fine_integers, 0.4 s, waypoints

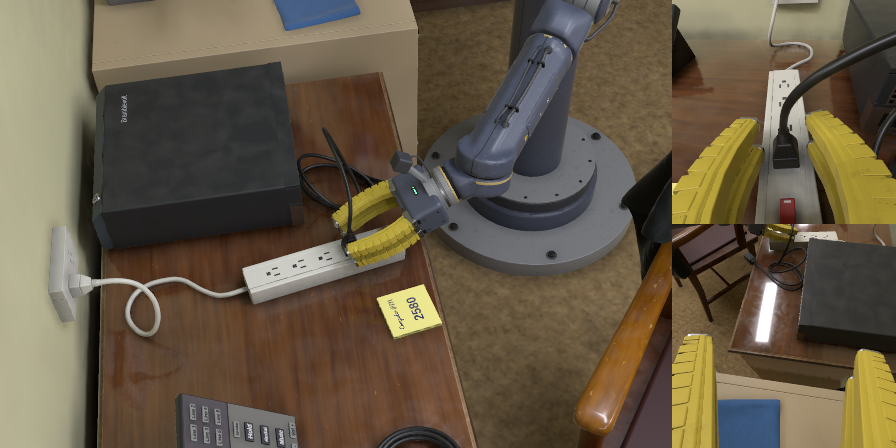R 533 -251 278, 40 63 -67, 80 -59 -8, 110. L 842 176 57, 82 -46 -34, -48 -88 4, 41. Camera 1530 856 1225, -46 -46 -76, -66 75 -6
53309,-25103,27846,-22786,-11040,-9626,11012,84204,17646,5681,22765,-5468,15815,4079

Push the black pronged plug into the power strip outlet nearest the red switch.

53310,-25100,27846,-22785,-11041,-9625,11014,83740,17915,5890,22767,-5461,15816,4618
